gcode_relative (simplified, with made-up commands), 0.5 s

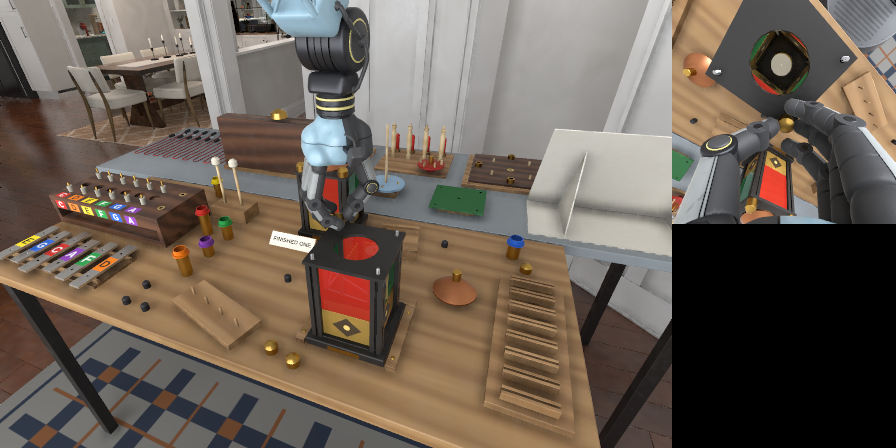R 645 -203 215, 0 1 -100, -49 87 1, 18, tips 0 -18 174, 30 9 174, 0 23 179, -30 7 174. Base. Camera 99 -362 541, 81 25 -53, 27 -96 -4

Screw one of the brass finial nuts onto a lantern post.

G91 G1 X0.3 Y0.4 Z-0.2 A0.3 B-0.2 C-48.2 S2.6
M100 (thumb) 0.0 -8.1 4.8
M100 (index) 0.0 3.5 2.0
M100 (middle) 0.0 3.7 1.7
M100 (ring) 0.0 5.5 2.1
